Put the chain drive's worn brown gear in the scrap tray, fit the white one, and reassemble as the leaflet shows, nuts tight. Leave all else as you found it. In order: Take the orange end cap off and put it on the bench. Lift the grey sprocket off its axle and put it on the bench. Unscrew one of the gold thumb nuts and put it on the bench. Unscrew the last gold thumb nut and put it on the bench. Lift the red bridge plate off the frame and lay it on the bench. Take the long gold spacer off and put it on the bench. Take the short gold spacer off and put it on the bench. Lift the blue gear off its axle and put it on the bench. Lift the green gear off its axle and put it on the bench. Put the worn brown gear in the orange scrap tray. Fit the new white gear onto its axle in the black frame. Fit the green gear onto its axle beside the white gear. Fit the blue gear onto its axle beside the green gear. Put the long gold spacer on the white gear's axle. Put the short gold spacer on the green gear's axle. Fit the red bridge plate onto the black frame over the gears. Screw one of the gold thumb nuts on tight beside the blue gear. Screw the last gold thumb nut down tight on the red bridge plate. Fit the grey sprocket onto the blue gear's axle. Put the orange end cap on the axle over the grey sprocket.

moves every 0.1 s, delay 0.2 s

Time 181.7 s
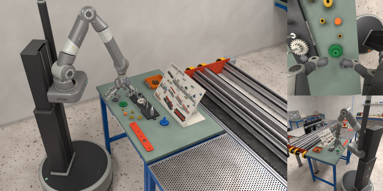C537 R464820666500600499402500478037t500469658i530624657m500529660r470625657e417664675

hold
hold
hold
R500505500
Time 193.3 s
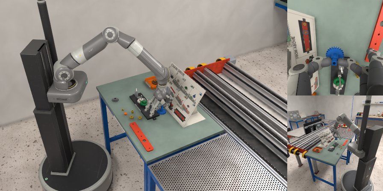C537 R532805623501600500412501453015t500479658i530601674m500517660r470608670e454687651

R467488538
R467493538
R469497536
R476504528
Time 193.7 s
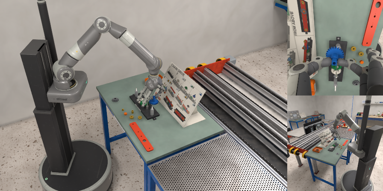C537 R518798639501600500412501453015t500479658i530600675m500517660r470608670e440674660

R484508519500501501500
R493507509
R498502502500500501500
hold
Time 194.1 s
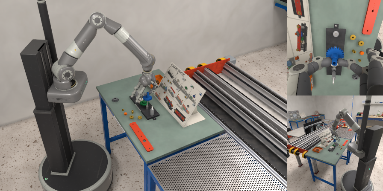C537 R509800650501600500411500454015t500479658i530600675m500517660r470608670e432670666

hold
R500502500501500499500
R500503500502500498500
R500503499501499498500
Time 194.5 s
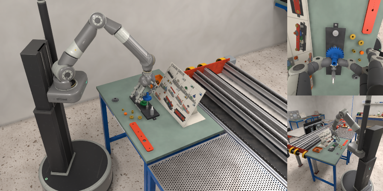C537 R509800650500600500411500454015t500479658i530600675m500517660r470608670e433670666

R500503499
R500504500
R500504500
hold
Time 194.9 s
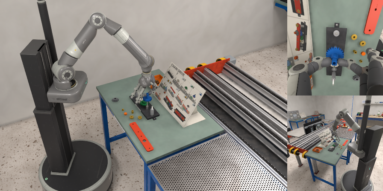C537 R509802650502600501412503453015t500479658i530600675m500517660r470608670e433670666

hold
hold
R500510500
R500521500
R500527500
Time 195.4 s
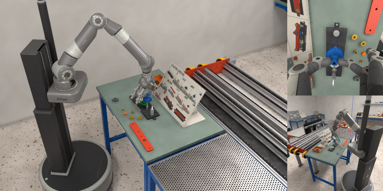C537 R509802650502600501412503453015t500479658i530600675m500517660r470608670e433670666

R500525500
R500520500
R500514500
R500507500
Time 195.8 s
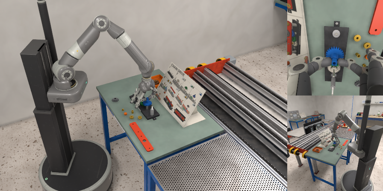C537 R509813650502600501412502453015t500479658i530600675m500517660r470608670e438675667

hold
hold
R500500500t500505497m500493497
Rt500502499m500498499
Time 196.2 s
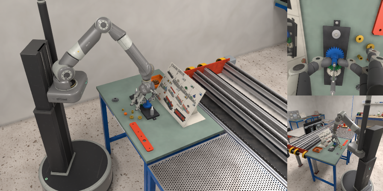C537 R509817650502600501412503453015t500479658i530600675m500517660r470608670e440677667

Rt500499500m500501500
Rt500497500m500502500
Rt500496500m500504500
Rt500495500i500507496m500506500r500505497
Rt500497500i500514491r500509494
Ri500514491r500511491
Ri500513491r500510492
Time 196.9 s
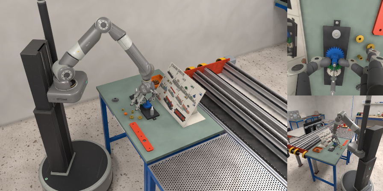C537 R509817650502600501412503453022t500475658i530601674m500520660r470609669e440677667

Ri500512491r500509493
R500498500i500509492
R500489500i500506495r500502498
R499479500t500504500i500504496m500496500r500502498
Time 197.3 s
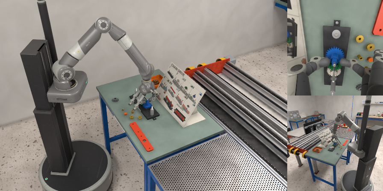C537 R509817650502600501412503453026t500474658i530618663m500523660r470622659e440677667

R495468499t500502499i500504496m500497499r500502498e482480493
R488464496t500503500m500497500r500503497e477476491
R476470492t500501499i500503497m500498499r500502498
R465483490499501501500t500503499i500501499m500495498r500499500
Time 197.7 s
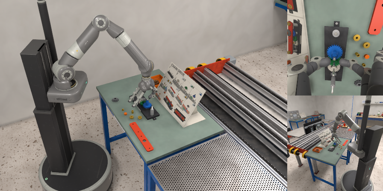C537 R508808650503600501412503453022t500476658i530621660m500521660r470622660e435672665

R460500488499500502500t500500499i500505496m500499500r500503497
R461515488499500503500t500502499i500503497m500496499r500503497
R468529490t500501501i500505496m500502502r500507494
R476538493i500505496m500502501
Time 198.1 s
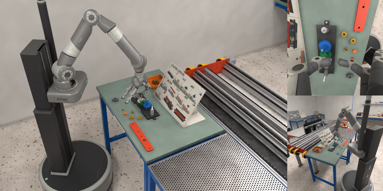C537 R494800645502600501412502453017t500477657i530619662m500517659r470618663e424662662

R484542495r500505496
R491542497r500502498
R496534499r500501499
R498524500
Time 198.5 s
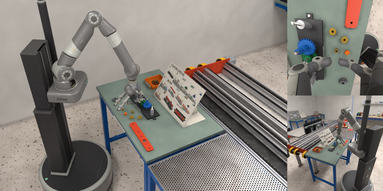C537 R483816642500600500412500453018t500478658i530624658m500519660r470624658e430666661

R499511500
R500503500
hold
hold
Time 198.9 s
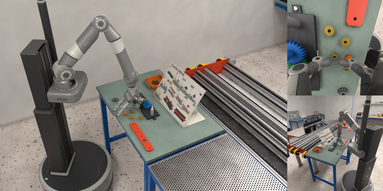C537 R482827642500600500411500453018t500478658i530625657m500519660r470625657e437672661

R500504500
R500508500
R500510500
R500509500
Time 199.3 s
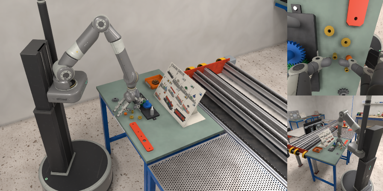C537 R482828642500600500411500454018t500478658i530625657m500519660r470625657e438672661

R500505500
hold
R500500500
Rt500504500m500496500
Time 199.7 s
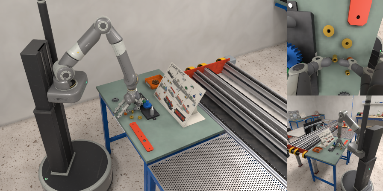C537 R482831642500600500411500454018t500478658i530625657m500519660r470625657e440675660

Rt500505500m500495500
Rt500505500m500495500
Rt500500499m500499500
Rt500501499i500497502m500497498r500498502
Rt500502499i500494505m500496498r500495504
R500499500t500503499i500493506m500495498r500493506
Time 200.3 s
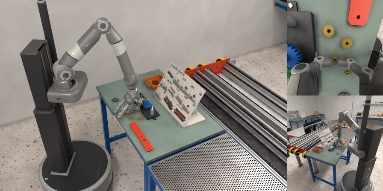C537 R482831642500600500411500454010t500482658i530625657m500515660r470625657e440674660

R500493500i500492506m500495498r500493506
R501486502t500504498i500492506m500494497r500492506
R505475509t500505498i500492506m500493497r500492506
R511468519i500492505r500493505
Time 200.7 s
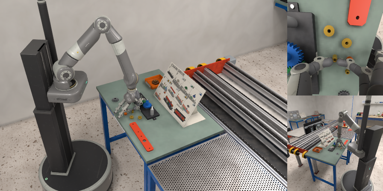C537 R482829642500600500411500454009t500482658i530616664m500514659r470618663e440674660

R517468530t500505497i500492505r500492505
R521473537i500492505r500493504
R524479541i500492505r500494504
R524484542i500492505r500494503
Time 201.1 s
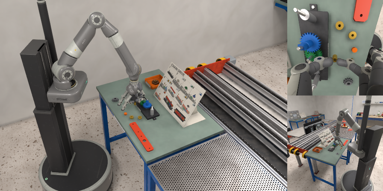C537 R488816652500600500411500454008t500483658i530607670m500514660r470608670e431669666

R520491535
R514497525
R507500512i500499500r500496502
Rr500495502
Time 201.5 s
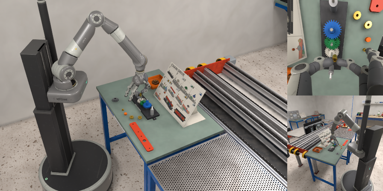C537 R497810668500600500411500454008t500483658i530598675m500514660r470601674e428671676

hold
Ri500498501r500497501
hold
R500501500
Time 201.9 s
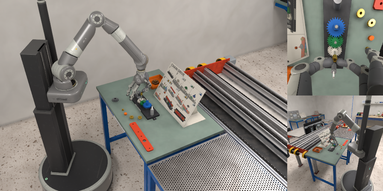C537 R498810670500600500411500454008t500483658i530598675m500514660r470596676e428672677

R500503500499500499500
R500506500
R500509501e505503500
R500514500e509506499
R500519499
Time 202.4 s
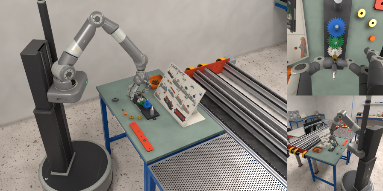C537 R498812670501600499411500453008t500483658i530596676m500514660r470595676e428673678

R500518500
R500513500
R500506500
R500502500
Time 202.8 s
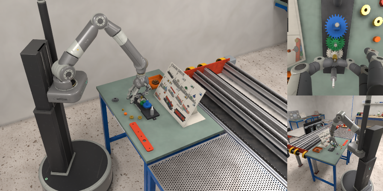C537 R498819670501600499411500454008t500483658i530596676m500514660r470595676e432676678

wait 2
Rt500503499m500496498
Rt500501500m500499500
Rt500498500m500501500
Rt500497500m500503500
Rt500495500m500505500
Ri500510495r500510495
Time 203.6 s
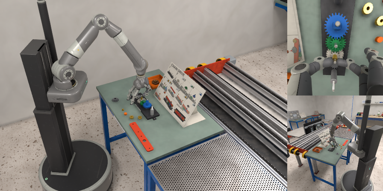C537 R498821670501600499411500454009t500483658i530596676m500514660r470595676e433677678

Rt500498500i500517490r500517491
Ri500517490r500517490
R499494499i500515490r500516489
R497483498i500513490r500514490
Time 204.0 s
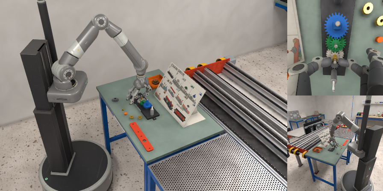C537 R498821670501600499411500454018t500478658i530604672m500519660r470603672e433677678

R488478492i500510492r500511492
R474481484i500507494r500506495
R464491479r500502498
R461502476500500501500r500501498
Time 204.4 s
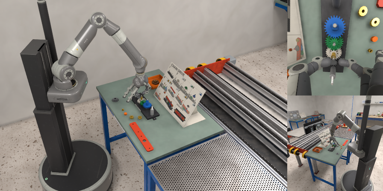C537 R496815669501600499411500454018t500478658i530621660m500519660r470622659e429673677

R461512476r500504496
R462517476500500501500
R463520478
R467525480
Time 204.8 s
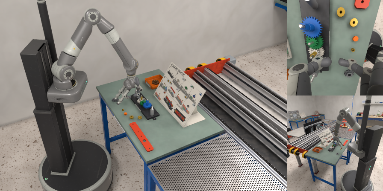C537 R480815659501600499411500454018t500478658i530624658m500519660r470621660e423665670

R475527485
R486524491501500501500
R494516496
R498507499
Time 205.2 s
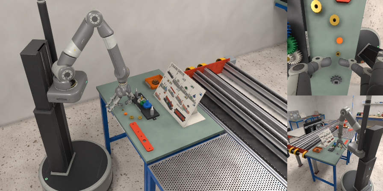C537 R466826650500600499412500453018t500478658i530623658m500519660r470622659e429666663

hold
hold
hold
R500504500
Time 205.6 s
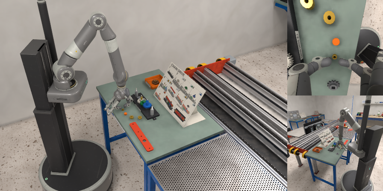C537 R464830649500600500412500453018t500478658i530623658m500519660r470622659e433668661

R500509500
R501510500
R501509500
R500505500
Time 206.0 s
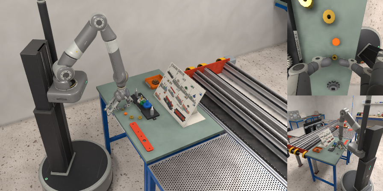C537 R464832649500600500411500453018t500478658i530623658m500519660r470622659e435669660

hold
hold
Rt500504500m500496500r500503497
Rt500505500m500495500
Rt500505500m500495500
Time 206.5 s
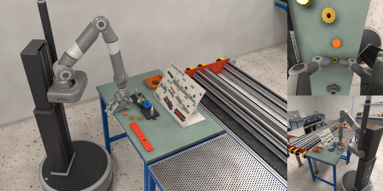C537 R464834649500600500412500453018t500478658i530623658m500519660r470622659e437671659

Rt500499500m500499500r500503497
Rt500501499i500500499m500497498r500502498
Rt500502500i500501499m500499500r500504497
Rt500501499m500497499r500504497
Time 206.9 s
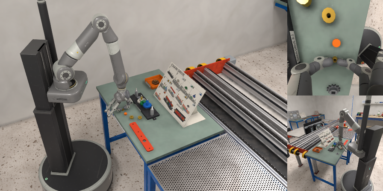C537 R464834649500600500412500453009t500482658i530623658m500515660r470621660e437671659

Rt500502498i500500499m500495498r500501499
R500499500t500504497i500495504m500492496r500494505
R500495500t500504498i500492506r500490508
R502488501t500505498i500493505r500491507
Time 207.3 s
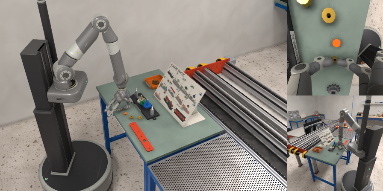C537 R464834649500600500411500453008t500482658i530621660m500513660r470623659e437671659

R509478503i500496503r500494504
R519471505i500499501r500497502
R531471508499500500500
R539476510
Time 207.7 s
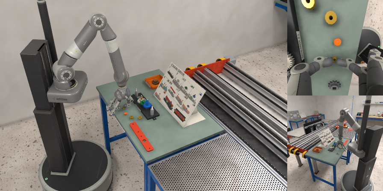C537 R466829650500600501412500453008t500482658i530608671m500513660r470610669e432668662

R544481512
R546484512
R547487511e512512506
R545490511
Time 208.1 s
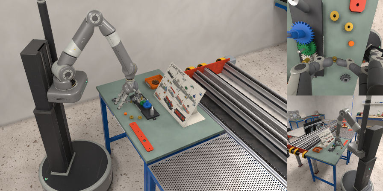C537 R482818654500600500412500453008t500482658i530609670m500513660r470606671e428667669

R536495509i500499500r500502499
R525499507
R512501503
Ri500495503
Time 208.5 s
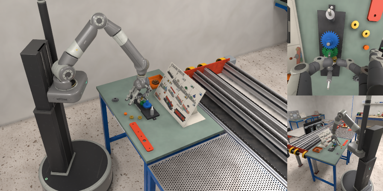C537 R500813659499600500412499453008t500482658i530608670m500513660r470606672e433673672

R500500499i500493504
hold
hold
R499501500501500499500i500497501
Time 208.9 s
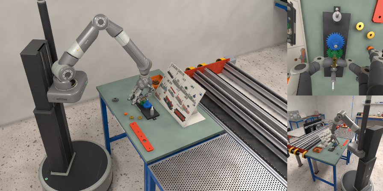C537 R504814660500600500412500453008t500482658i530604673m500513660r470608670e435675673

R499503499
R500504499501500499500i500497501
R500506500i500496501
R499509500
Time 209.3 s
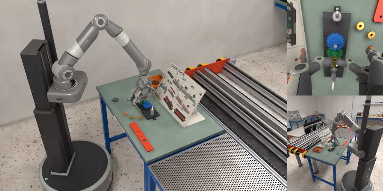C537 R503814660501600501411501454008t500482658i530599675m500513660r470608670e435675672

R499512500
R500512500
R501510500
R500506500
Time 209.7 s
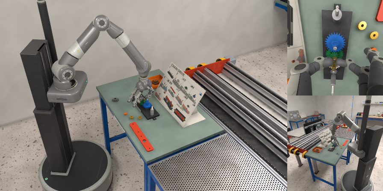C537 R503818660501600501412501453007t500482658i530594676m500513659r470608670e437676672

hold
hold
Rt500504498m500495498
Rt500501499m500498499
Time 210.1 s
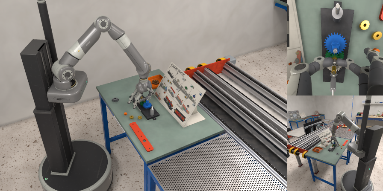C537 R503821660501600501412502453007t500482658i530594676m500513659r470608670e438678672

Rt500499500m500501500
Rt500497500m500502500
Rt500496500m500504500
Rt500496500i500506498m500505500r500503498
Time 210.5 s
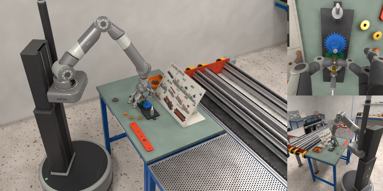C537 R503821660501600501412502453008t500482658i530594676m500513660r470608670e438678672

Ri500515492m500505500r500509494
Rt500499500i500517491r500508494
R500498500i500516490
R500487499i500514490r500505496
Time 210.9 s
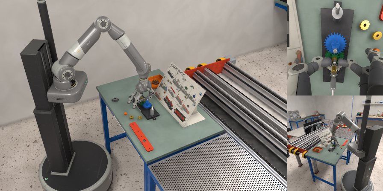C537 R503821660501600501412502453016t500478658i530600673m500518660r470611668e438678672

R497475498t500496500i500512491m500504500r500505496
R489467492t500488500i500509493m500512500
R482467484t500485501m500514500r500505496
R478482473r500505496
